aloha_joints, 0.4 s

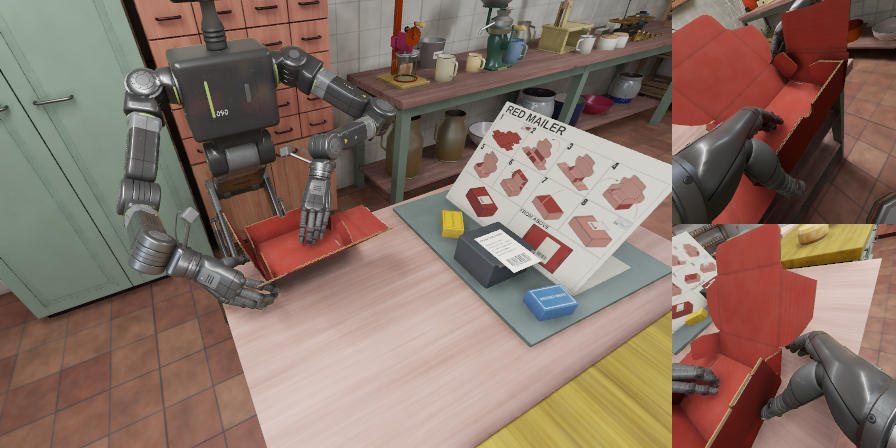R joints 53 20 -23 59 77 -72 12, 613 -117 865, -31 74 -60, 95 27 -16, 96, tips 16 -9 124, 19 105 124, 4 106 125, -12 107 121, -28 103 103. L joints 60 40 -69 110 50 -58 43, 471 53 838, -7 -21 -97, -88 48 -4, 96, tips 16 8 123, 21 -106 124, 2 -106 125, -12 -107 121, -28 -105 102. Torso joints 259. Base. Camera 1175 -181 1430, -71 33 -62, 45 89 -4
[1.051, 0.705, -1.211, 1.923, 0.879, -1.007, 0.752, 1.00, 0.016, 0.008, 0.123, 0.021, -0.106, 0.124, 0.002, -0.106, 0.125, -0.012, -0.107, 0.121, -0.028, -0.105, 0.102, 0.920, 0.345, -0.394, 1.024, 1.352, -1.264, 0.202, 1.00, 0.016, -0.009, 0.124, 0.019, 0.105, 0.124, 0.004, 0.106, 0.125, -0.012, 0.107, 0.121, -0.028, 0.103, 0.103, 0.259, 0.000, 0.000, 0.000]

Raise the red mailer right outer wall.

[1.053, 0.684, -1.237, 1.872, 0.956, -1.034, 0.714, 0.88, 0.015, 0.008, 0.123, 0.021, -0.107, 0.124, 0.004, -0.088, 0.129, -0.012, -0.107, 0.121, -0.028, -0.105, 0.102, 0.819, 0.395, -0.390, 1.233, 1.332, -1.268, 0.318, 1.00, 0.018, -0.013, 0.123, 0.024, 0.110, 0.123, 0.004, 0.107, 0.125, -0.012, 0.107, 0.122, -0.029, 0.104, 0.103, 0.258, 0.000, 0.000, 0.002]
